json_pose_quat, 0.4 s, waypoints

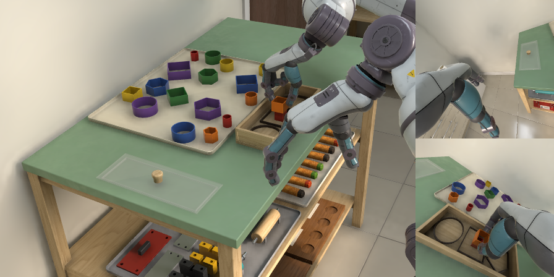R 587 -112 77, 0 2 -100, 94 -33 0, 17, tips 21 31 153, 23 82 155, 9 55 79. L 468 442 257, 0 0 -100, -94 -35 0, 119, tips 22 14 152, 30 -130 154, 6 -130 154. Base. Camera 435 1254 843, 22 -81 -54, -97 -22 -6
{"right": {"position": [0.587, -0.112, 0.077], "rotation": [0.007, -0.816, -0.578, -0.006], "gripper": 0.017, "thumb": [0.021, 0.031, 0.153], "index": [0.023, 0.082, 0.155], "middle": [0.009, 0.055, 0.079]}, "left": {"position": [0.468, 0.442, 0.257], "rotation": [0.000, 0.821, -0.570, 0.001], "gripper": 0.119, "thumb": [0.022, 0.014, 0.152], "index": [0.030, -0.130, 0.154], "middle": [0.006, -0.130, 0.154]}, "base": [0.000, 0.000, 0.000]}

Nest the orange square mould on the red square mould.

{"right": {"position": [0.587, -0.111, 0.066], "gripper": 0.002, "thumb": [0.022, 0.041, 0.151], "index": [0.024, 0.073, 0.153]}}
